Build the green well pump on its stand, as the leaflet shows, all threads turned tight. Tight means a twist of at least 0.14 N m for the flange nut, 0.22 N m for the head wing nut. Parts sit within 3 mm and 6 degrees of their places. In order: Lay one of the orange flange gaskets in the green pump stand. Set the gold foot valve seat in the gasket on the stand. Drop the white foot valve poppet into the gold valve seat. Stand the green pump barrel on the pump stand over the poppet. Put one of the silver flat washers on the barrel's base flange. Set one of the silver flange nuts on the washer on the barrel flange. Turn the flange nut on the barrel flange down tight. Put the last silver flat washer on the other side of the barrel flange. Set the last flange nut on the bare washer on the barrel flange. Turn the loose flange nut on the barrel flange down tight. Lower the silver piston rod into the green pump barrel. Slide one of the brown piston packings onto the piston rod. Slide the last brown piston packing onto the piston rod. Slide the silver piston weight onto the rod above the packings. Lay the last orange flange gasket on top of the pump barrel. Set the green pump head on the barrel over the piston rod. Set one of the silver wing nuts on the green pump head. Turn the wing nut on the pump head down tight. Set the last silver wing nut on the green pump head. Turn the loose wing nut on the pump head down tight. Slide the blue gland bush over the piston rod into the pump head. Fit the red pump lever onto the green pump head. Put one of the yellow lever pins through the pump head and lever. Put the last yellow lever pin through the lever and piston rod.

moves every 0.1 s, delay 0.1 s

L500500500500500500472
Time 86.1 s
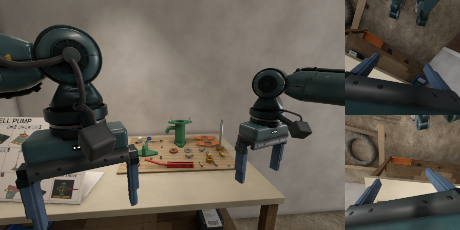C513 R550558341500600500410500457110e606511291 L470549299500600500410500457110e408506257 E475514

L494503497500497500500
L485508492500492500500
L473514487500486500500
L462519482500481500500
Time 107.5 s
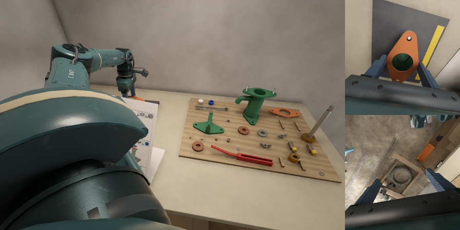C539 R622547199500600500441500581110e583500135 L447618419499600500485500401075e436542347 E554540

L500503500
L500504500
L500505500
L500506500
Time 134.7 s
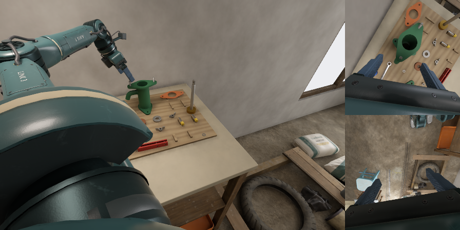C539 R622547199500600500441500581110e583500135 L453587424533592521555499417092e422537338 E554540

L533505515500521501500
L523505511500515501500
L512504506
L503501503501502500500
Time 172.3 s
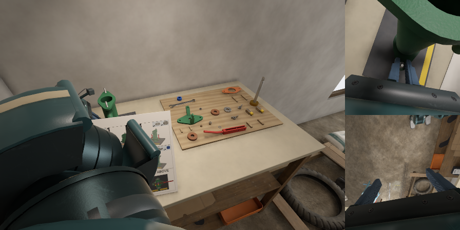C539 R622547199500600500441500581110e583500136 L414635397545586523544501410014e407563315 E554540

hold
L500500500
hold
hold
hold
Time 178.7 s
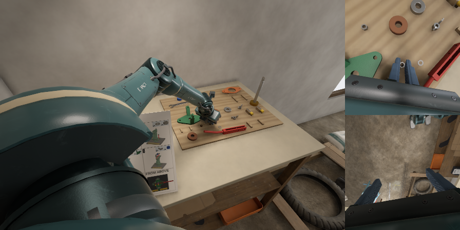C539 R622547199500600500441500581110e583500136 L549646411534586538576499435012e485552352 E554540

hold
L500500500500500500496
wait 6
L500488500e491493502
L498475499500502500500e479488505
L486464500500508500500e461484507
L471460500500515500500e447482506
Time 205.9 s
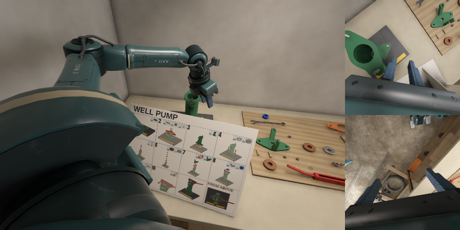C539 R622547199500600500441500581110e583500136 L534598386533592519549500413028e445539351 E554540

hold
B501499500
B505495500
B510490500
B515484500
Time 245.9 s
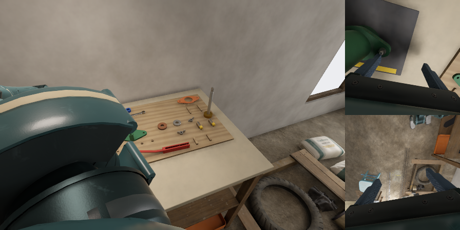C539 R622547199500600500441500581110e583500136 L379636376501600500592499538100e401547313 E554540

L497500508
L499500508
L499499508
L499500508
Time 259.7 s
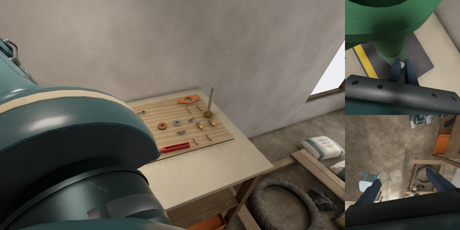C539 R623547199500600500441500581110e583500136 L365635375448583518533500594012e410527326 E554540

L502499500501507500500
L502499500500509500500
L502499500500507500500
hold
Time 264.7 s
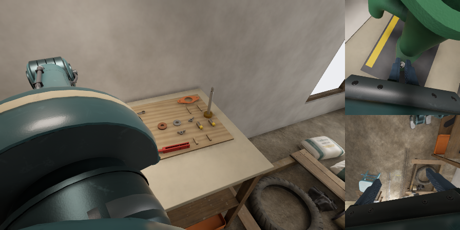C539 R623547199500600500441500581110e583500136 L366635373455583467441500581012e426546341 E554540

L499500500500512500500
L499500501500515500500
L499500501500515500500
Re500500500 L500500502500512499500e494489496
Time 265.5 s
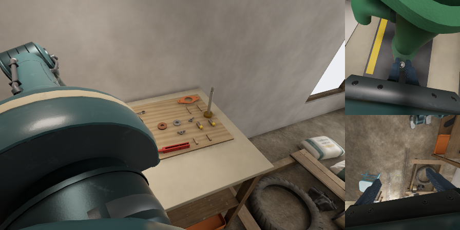C539 R623547199500600500441500581110e583500136 L366635374448583480463500593013e420537337 E554540

L499500501500506500500
L499500501500509500500
L499500501500512500500
L500500501500511500500
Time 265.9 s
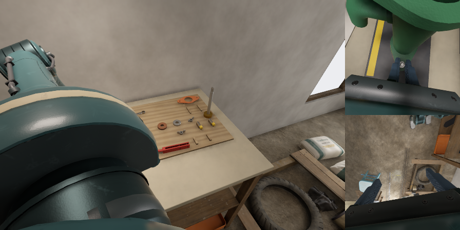C539 R623547199500600500441500581110e583500136 L366635374447583485472500596014e418535335 E554540

L500500501500508500500
L500500501500506500500
L500500501500505500500
L500500501500505500500
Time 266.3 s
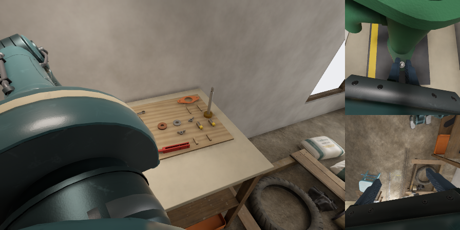C539 R623547199500600500441500581110e583500136 L366635374446583491483500599014e417533334 E554540

L500500501500506500500
L499500501500509500500
L499500502500512500500
L499500502500514500500
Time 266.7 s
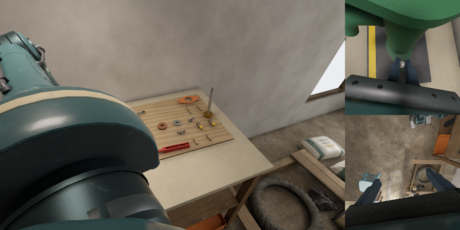C539 R622547199500600500441500581110e583500136 L366635374445583496493500600014e416531333 E554540

L500500502500513500500e495493494
L500500501501508500500
hold
L500500501
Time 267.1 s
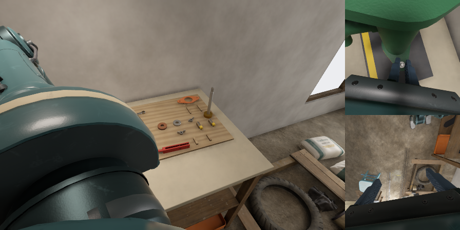C539 R623547199500600500441500581110e583500136 L366635375445583505508499600013e415529332 E554540

L500500501500500500500
hold
hold
L500500501500500500510
L500500501500500500509
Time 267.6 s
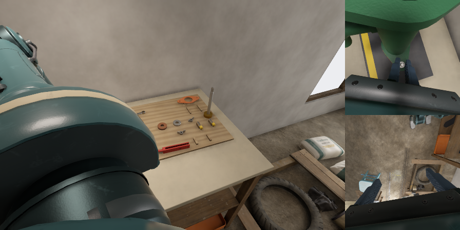C539 R623547199500600500441500581110e583500136 L366635375445583505508500600016e415529331 E554540

hold
hold
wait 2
L504492500
L507484501500500500503
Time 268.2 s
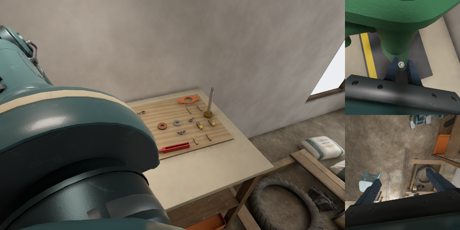C539 R623547199500600500441500581110e583500135 L366635375445583505508500600022e415528331 E554540

L505486501
L502495500
hold
L499502499
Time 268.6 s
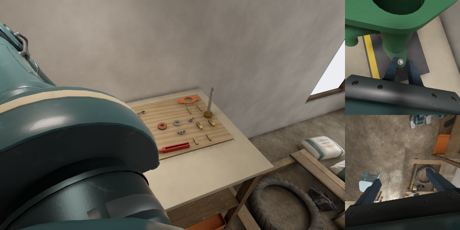C539 R623547199500600500441500581110e583500136 L368631375445583505508500600025e414525329 E554540

L497507499
L495512499
L495511500
L497508499
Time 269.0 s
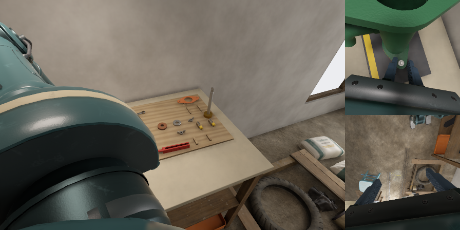C539 R623547199500600500441500581110e583500136 L366634375445583505508500600025e415528331 E554540

hold
hold
hold
L500500500500500500475
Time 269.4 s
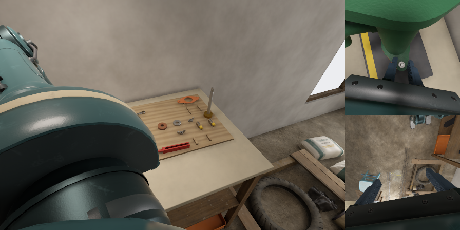C539 R623547199500600500441500581110e583500135 L366635374445583505508499600025e415529332 E554540

hold
hold
hold
hold
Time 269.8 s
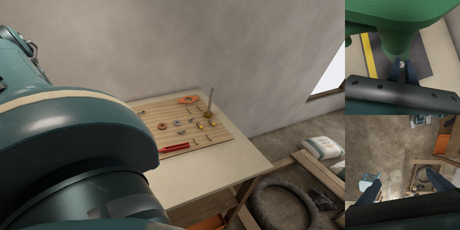C539 R623547199500600500441500581110e583500135 L366635374445583505508499600013e415529332 E554540

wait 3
L500500500500504500500
L500500500500509500500
L500500500500512500500
L500500500500512500500
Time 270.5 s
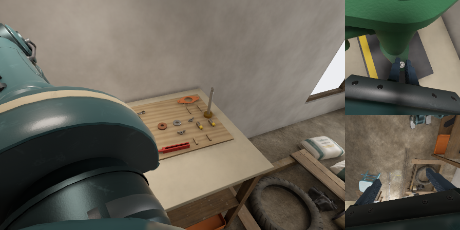C539 R623547199500600500441500581110e583500136 L366636375446583511519499598013e415527331 E554540

L500500500500512500500
L501500500500511500500
L501500500500511500500
L501500500499512500500
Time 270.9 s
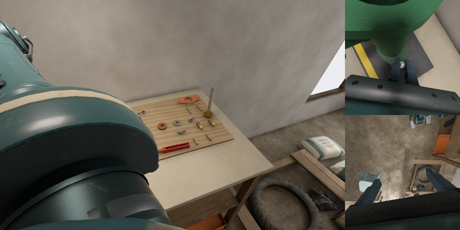C539 R623547199500600500441500581110e583500135 L366635375448583521535499594012e415525330 E554540

L501500500499512500500
L500500500500500500500
hold
hold
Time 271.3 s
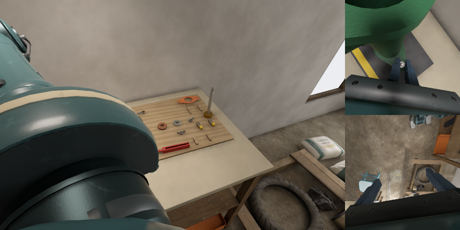C539 R623547199500600500441500581110e583500136 L366636375449583522539499592012e415525330 E554540

hold
hold
L500500500500504500500
L500500500499507500500
L500500501499508500500
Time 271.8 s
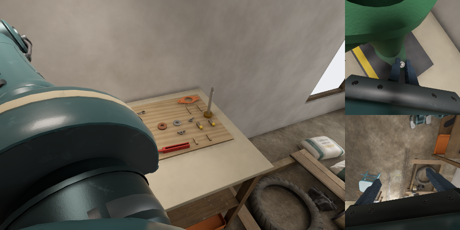C539 R623547199500600500441500581110e583500135 L366636375450583524541499591012e414525330 E554540

L500500500500507500500
L500500500500505500500
hold
hold
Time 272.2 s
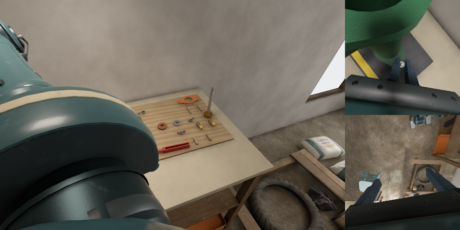C539 R623547199500600500441500581110e583500135 L366635375452583527547499588012e414524329 E554540

L499500500500501500510
hold
hold
hold
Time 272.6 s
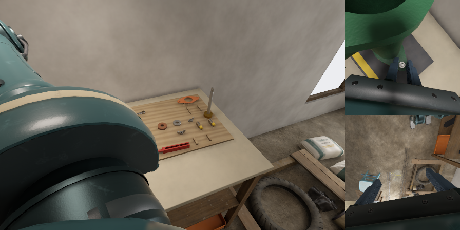C539 R623547199500600500441500581110e583500136 L366636375452583527548499588022e414524329 E554540

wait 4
L501500501
hold
hold
hold
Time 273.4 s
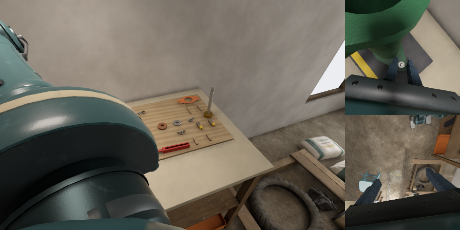C539 R623547199500600500441500581110e583500135 L366635375452583527548499588022e414524329 E554540

L507491499
L517482499
L529475502500502500500
L540476507499506500500
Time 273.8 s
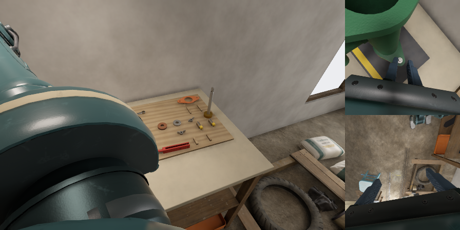C539 R623547199500600500441500581110e583500136 L373629376452583528549499587022e412518325 E554540

L551482513499510499500
L558487518499513499500
L561490519499514498500
L561490519499514498500
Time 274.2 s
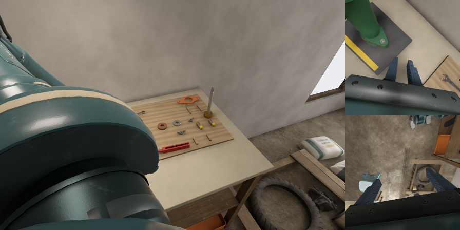C539 R623547199500600500441500581110e583500135 L396622382458584534563500578022e412513323 E554540

L562490520499514499500
L562490520499514499500
L561490519499514499500
L562490519499514498500
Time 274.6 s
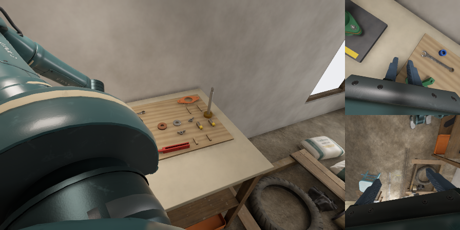C539 R623547199500600500441500581110e583500135 L421618390467585540577500563022e414514325 E554540

L562490519499514498500
L563490519498515499500
L562490519498515499500
L561490519499514499500
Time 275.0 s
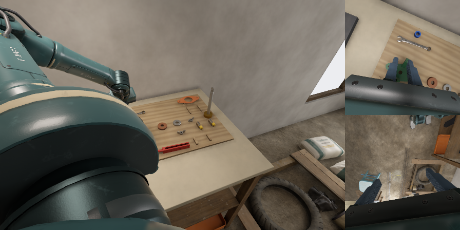C539 R623547199500600500441500581110e583500136 L448613398478587544589500546022e417521331 E554540

L561490519499514499500
L562489519499514499500
L561489518499514499500
L562490518499514499500
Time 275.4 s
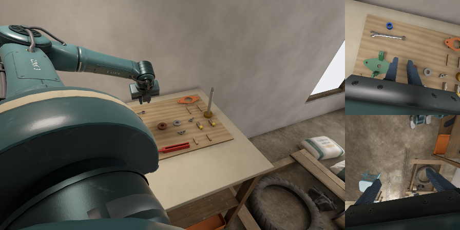C539 R623547199500600500441500581110e583500135 L473609406488588546596499527022e423533339 E554540

L563490518499515500500
L562489518499515500500
L561489518499514500500
L561489518499514500500e547527516
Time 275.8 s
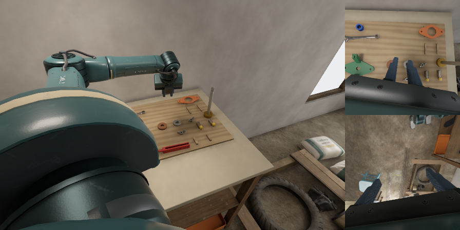C539 R623547199500600500441500581110e583500135 L499604414498589546600499506022e438550347 E554540

L562490518499514500500
L562489518499514500500
L562490517499515500500
L560490517499514500500
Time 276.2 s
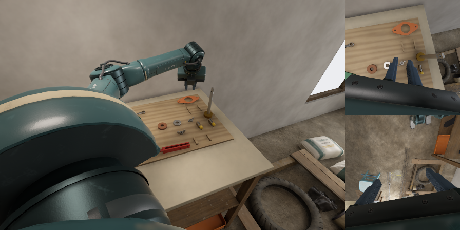C539 R622547199500600500441500581110e583500135 L525600422507590543599499485022e461556352 E554540

L555491516499513500500
L548494514499511500500
L533501510500508500500
L520506506501505500500
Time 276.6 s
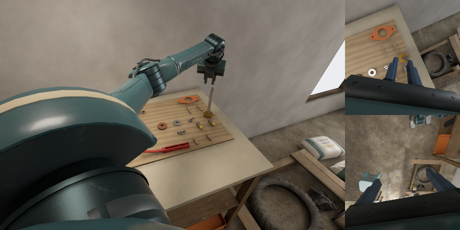C539 R622547199500600500441500581110e583500136 L545597427513591539595499469022e485554352 E554540

L509506504
hold
hold
hold
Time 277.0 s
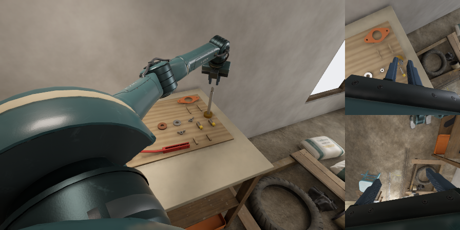C539 R623547199500600500441500581110e583500136 L547599428514591540595500468022e489553351 E554540

L499510500500499499500
L500520500
L500524500500499499500
L500519500
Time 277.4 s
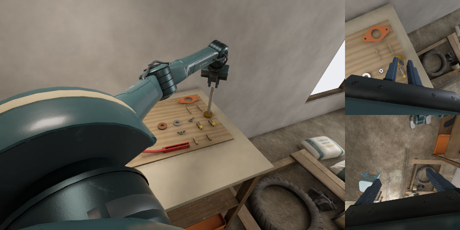C539 R623547199500600500441500581110e583500135 L547605428515591540595498469022e489556350 E554540

L499511500
L500504500
hold
L500500500500500500478
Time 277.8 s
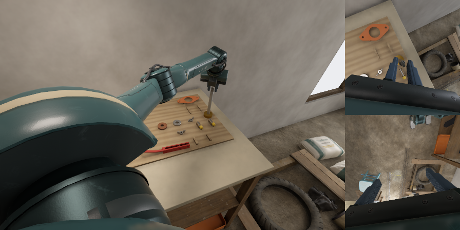C539 R623547199500600500441500581110e583500136 L547608428515590540595498469022e489557350 E554540

hold
hold
hold
hold
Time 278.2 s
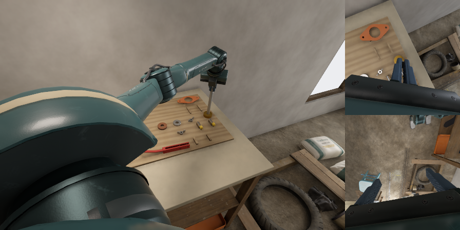C539 R623547199500600500441500581110e583500135 L547608428515590540595498469006e489557350 E554540

hold
hold
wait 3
L501500499
hold
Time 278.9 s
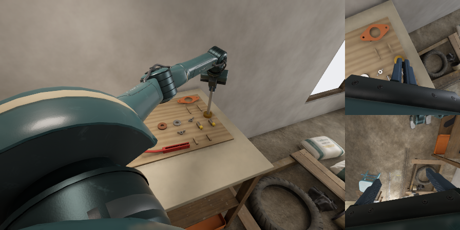C539 R623547199500600500441500581110e583500135 L547608428514590540595499469006e489557350 E554540

hold
L501500500
hold
L501498500
L501487500
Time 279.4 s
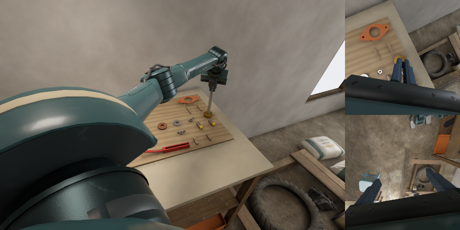C539 R623547199500600500441500581110e583500135 L547608428514591540595499469006e489557350 E554540

L497474500500499499500
L482467496500494500500
L463468490500488500500
L447475486501483500500
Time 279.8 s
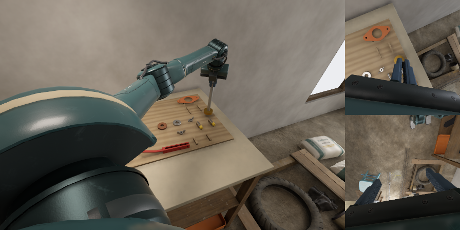C539 R622547199500600500441500581110e583500135 L543598426512591540597498474006e479555353 E554540

L438480484501480500500
L433483482500478500500
L433483482500477500500
L433484482500478500500
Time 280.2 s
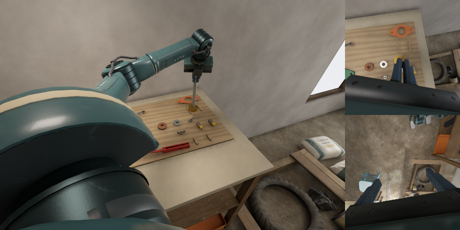C539 R623547199500600500441500581110e583500135 L517590420501591542600498503006e454552352 E554540

L434484482500478500500
L433483481500478500500
L433482481500477500500
L434483481500478500500
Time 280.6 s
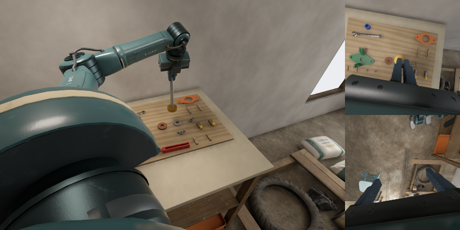C540 R623547199500600500441500581110e583500135 L490584412488591540594498533006e433543346 E554540

L434483481500478501500
L433483481500478501500
L433482481500478501500
L434483480500478500500e471473469
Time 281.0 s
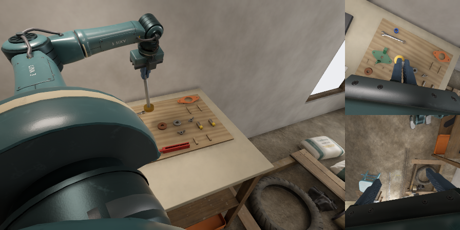C539 R623547199500600500441500581110e583500135 L463578404476591534579498561006e418528334 E554540

L435483480500478500500e474478468
L436483480500478500500
L436483480500478501500
L435482480500478501500
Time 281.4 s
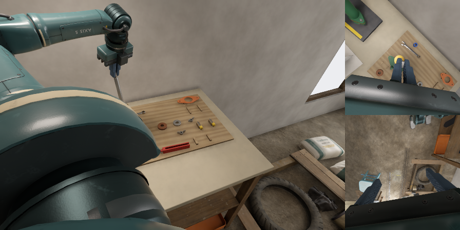C539 R623547199500600500441500581110e583500135 L436572396467591524557499582006e408519320 E554540

L436482480500478501500
L436483480501478501500
L436483480501478501500e490493476
L437483480500479500500
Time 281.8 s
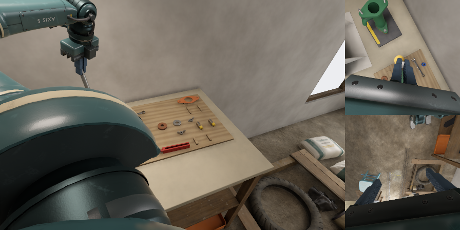C539 R623547199500600500441500581110e583500135 L409565387460591513528499596006e403514308 E554540

L438483480500479500500
L437483480500479501500
L438483480500479501500
L437483479500478501500e499500499
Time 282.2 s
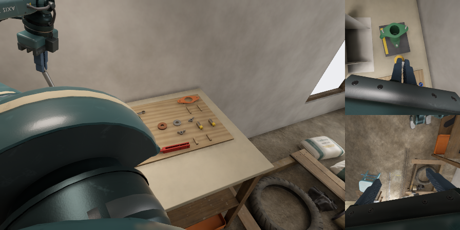C539 R623547199500600500441500581110e583500135 L382559379459591499497499600006e402511303 E554540

L440485480500479501500
L446493483500481501500
L455500486500484501500
L474511492500491501500
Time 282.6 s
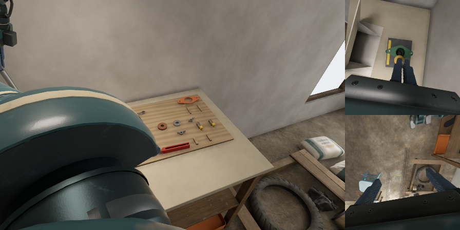C539 R623547199501600500441500581110e584500135 L358555371461591487468499595006e403514307 E554540

L491517498
L501514502
hold
L502499500
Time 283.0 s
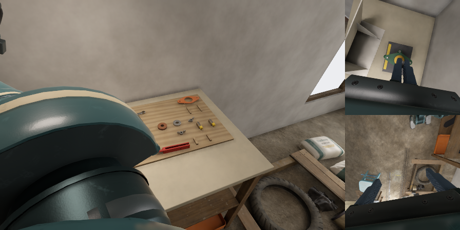C539 R623547199500600500441500581110e584500135 L353561369461591485463499593006e402516307 E554540

hold
hold
L500500500
L500503499
